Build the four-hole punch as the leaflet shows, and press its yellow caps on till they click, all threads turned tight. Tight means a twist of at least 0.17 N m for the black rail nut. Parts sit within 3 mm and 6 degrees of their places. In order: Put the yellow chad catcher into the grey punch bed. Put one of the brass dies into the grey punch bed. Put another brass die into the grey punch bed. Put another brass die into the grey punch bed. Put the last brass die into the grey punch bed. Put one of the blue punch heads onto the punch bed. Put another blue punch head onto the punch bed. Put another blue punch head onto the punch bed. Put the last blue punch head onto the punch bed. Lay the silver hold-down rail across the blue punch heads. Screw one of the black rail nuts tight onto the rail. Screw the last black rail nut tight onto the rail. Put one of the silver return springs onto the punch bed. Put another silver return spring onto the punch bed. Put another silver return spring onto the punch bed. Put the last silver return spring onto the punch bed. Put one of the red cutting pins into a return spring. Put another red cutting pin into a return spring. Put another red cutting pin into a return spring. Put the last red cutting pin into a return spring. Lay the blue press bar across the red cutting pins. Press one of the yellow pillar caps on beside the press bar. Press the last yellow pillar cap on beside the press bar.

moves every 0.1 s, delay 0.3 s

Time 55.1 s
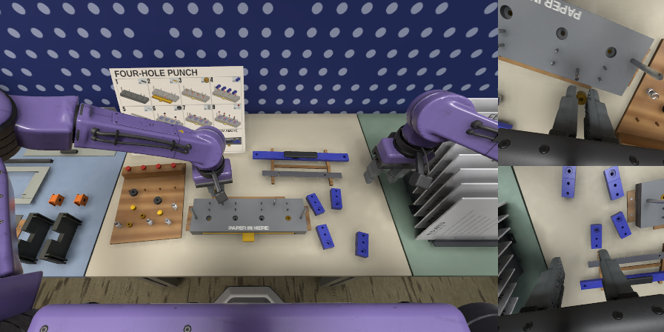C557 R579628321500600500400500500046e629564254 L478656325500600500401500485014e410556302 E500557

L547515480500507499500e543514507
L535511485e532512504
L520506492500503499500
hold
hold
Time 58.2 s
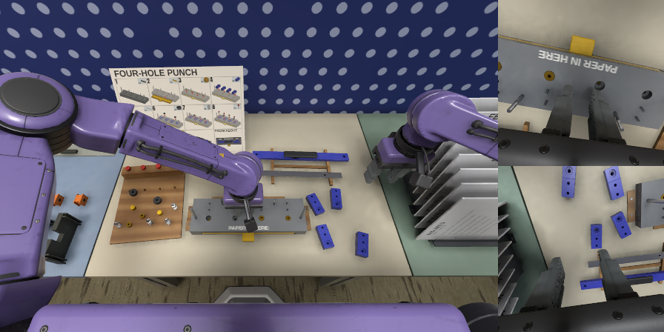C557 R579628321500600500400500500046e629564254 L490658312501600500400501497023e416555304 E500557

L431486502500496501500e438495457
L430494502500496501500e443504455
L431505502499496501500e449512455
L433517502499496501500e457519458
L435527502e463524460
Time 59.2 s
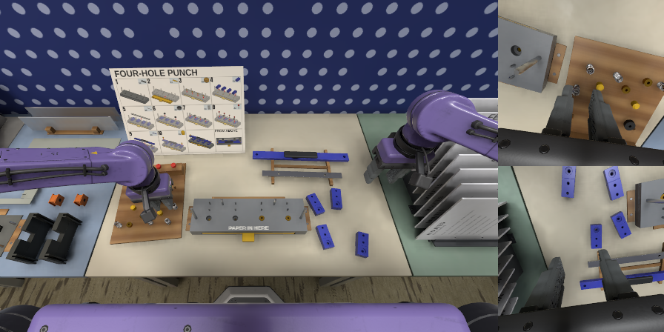C557 R579628321500600500400500500046e629564254 L436656314501600500401501487023e375559274 E500557

L473517501
L486509500500499501500
L495503500
hold
hold
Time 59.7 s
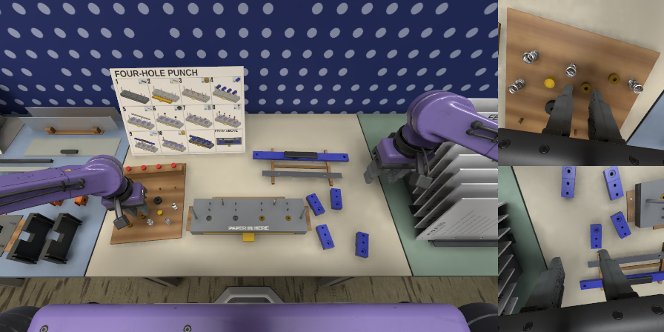C557 R579628321500600500400500500046e629564254 L416669315501600500401501484023e369567264 E500557

hold
L501507500500494500500
L501513499500488500500
L500519499500487500500
L500519500500491500500
L500514500
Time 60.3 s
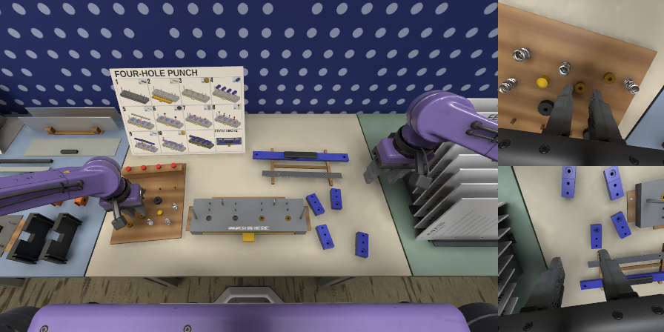C557 R579628321500600500400500500046e629564254 L415671315500600500402500480023e369567265 E500557

hold
hold
hold
L500499499500500500476
L500500500
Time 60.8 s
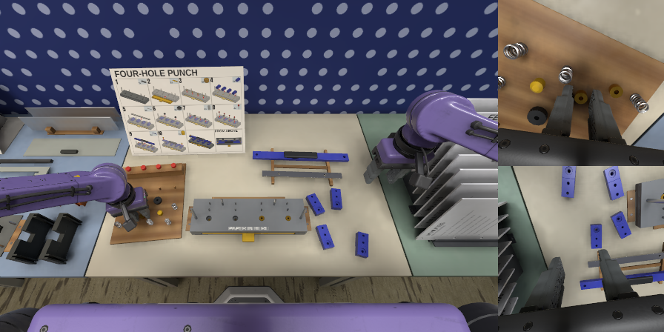C557 R579628321500600500400500500046e629564254 L415677315500600500405500470023e371568268 E500557

L500500500
hold
hold
hold
L500490500
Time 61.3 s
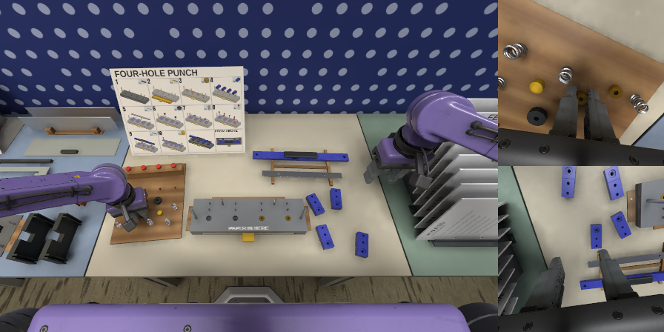C557 R579628321500600500400500500046e629564254 L415677315500600500405500470014e371568268 E500557

L502480500
L512472499
L526470498500501500500e501491501
L541468498500504500500e508487514
L552466498500506500500e515483524
L558464498500507500500e521478531
L560464497500508500500e526476534
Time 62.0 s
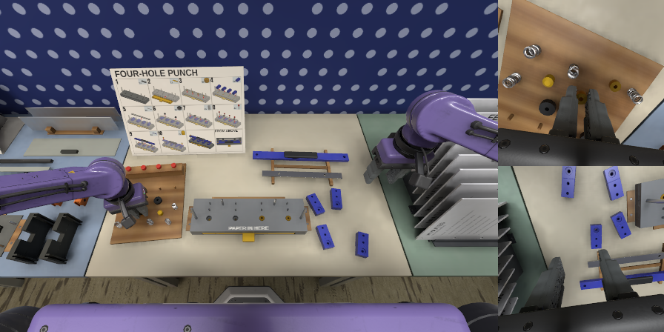C557 R579628321500600500400500500046e629564254 L418669315500600500405500470014e370566266 E500557

L560464496500508499500e529476534
L561467496499508499500e533476535
L564476496499508499500e541479539
L566490497500509499500e551486543
L566509497500509499500e556499545
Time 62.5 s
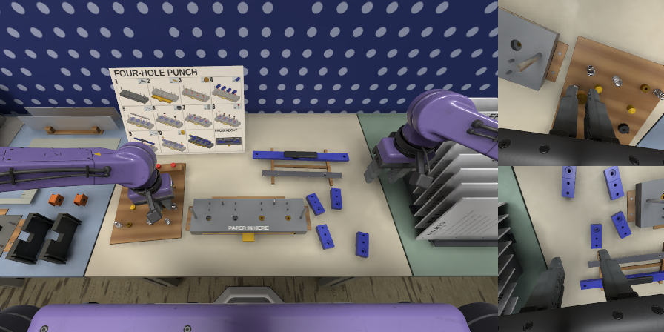C557 R579628321500600500400500500046e629564254 L442653314499600501402499480014e379556278 E500557

L563524497500508499500e558511543
L560533497500507499500e558521539
L556535497500507499500
L546530498501506498500
L534523499501505498500
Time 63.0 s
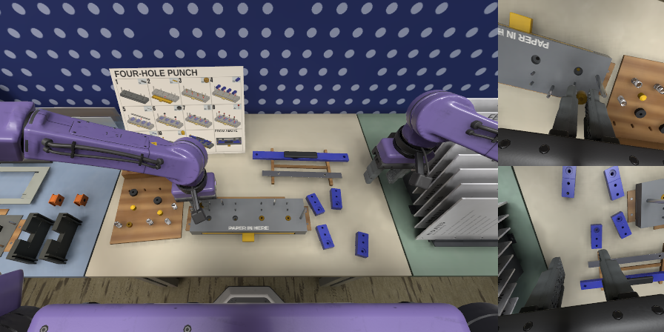C557 R579628321500600500400500500046e629564254 L469651312499600500400499492014e400552296 E500557

L519513499
L508506500
hold
hold
L500500500
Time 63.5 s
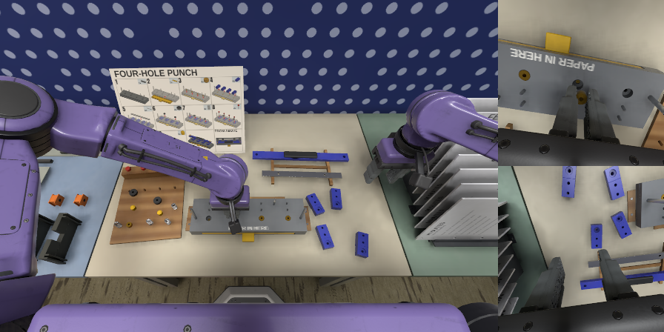C557 R579628321500600500400500500046e629564254 L487662311500600500400500500014e418559306 E500557

L500501500
L500506500
L500512500499500500500e502511502
L500516500e504513503
L500517499e502513502
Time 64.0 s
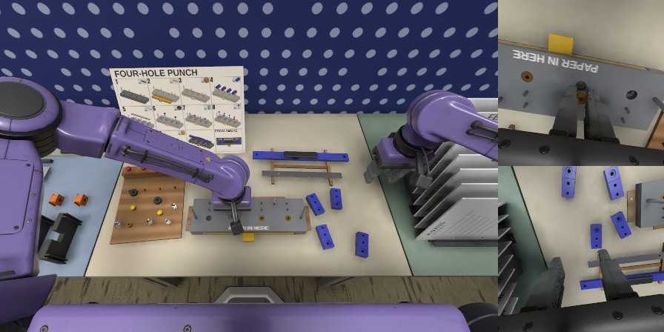C557 R579628321500600500400500500046e629564254 L488663311501600500400501500014e419560306 E500557

L500514500e504510502
L500511499e501508501
L500505500
hold
L500501500
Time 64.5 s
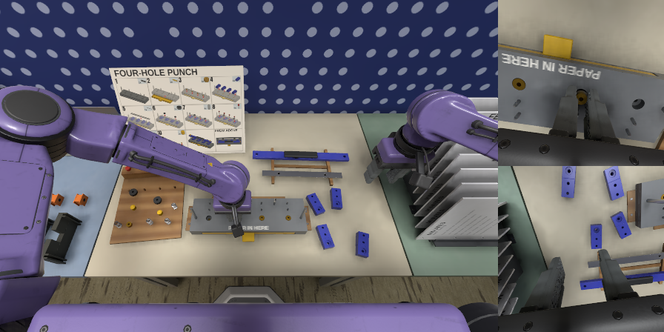C557 R579628321500600500400500500046e629564254 L488669311500600499400500500014e420564307 E500557

hold
hold
L500500500500500500510
L500500500500500500509
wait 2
L498495500
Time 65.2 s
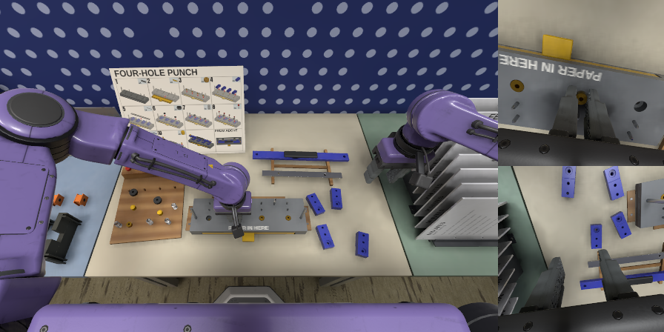C557 R579628321500600500400500500046e629564254 L488670311501600499400501500019e420565307 E500557

L496487500
L487477499
L475468499e469477487
L463462498e457473480
L455459498e450474473
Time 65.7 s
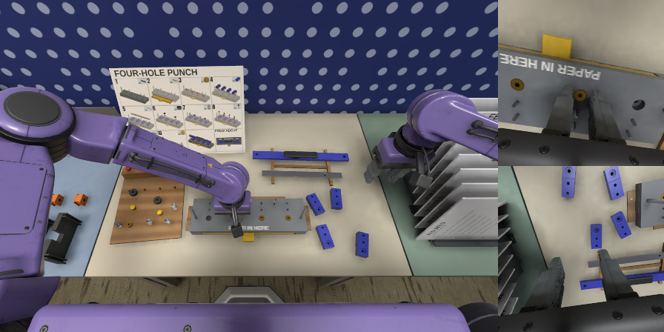C557 R579628321500600500400500500046e629564254 L487669311500600499400500500023e419564306 E500557

L450462498e446476467
L445469498e446484462
L441480497e446495458
L438492497e446504454
L436504497500500501500e450513453
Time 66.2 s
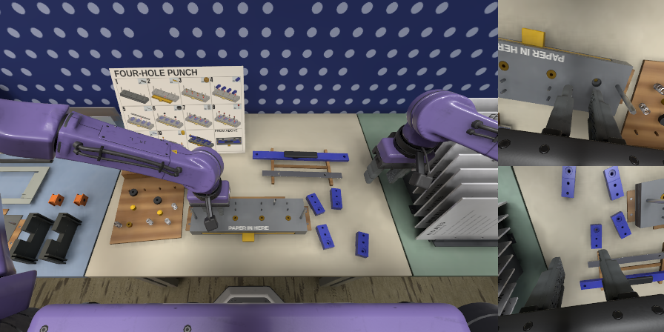C557 R579628321500600500400500500046e629564254 L472653311501600500400501500023e402553298 E500557

L437513497e456519453
L438521497e461524453
L440526497e467527454
L441529497e472528454
L441530497
